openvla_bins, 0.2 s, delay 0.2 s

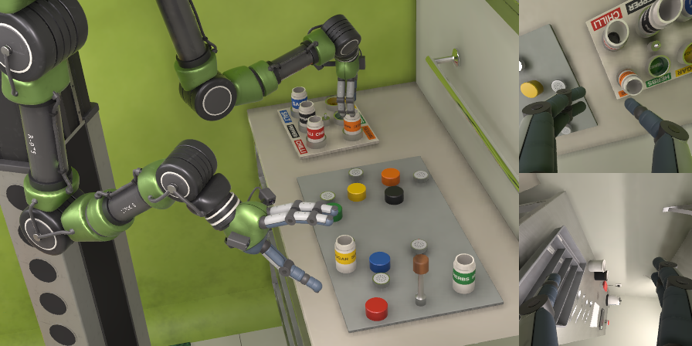R 90 117 1298, 93 30 -24, 9 -77 -63, 126, tips 0 -75 146, 12 74 147, -12 74 147. L 227 -174 2151, 11 81 57, 26 -58 77, 55, tips 0 36 145, 12 -36 147, -12 -35 146. Base. Camera 1246, -10 -82 -57

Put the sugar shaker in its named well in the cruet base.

128 128 128 128 128 128 255 128 128 128 128 128 128 128 128 128 124 150 98 128 140 137 111 128 128 128 128 128 128 128 128 128 128 128 128
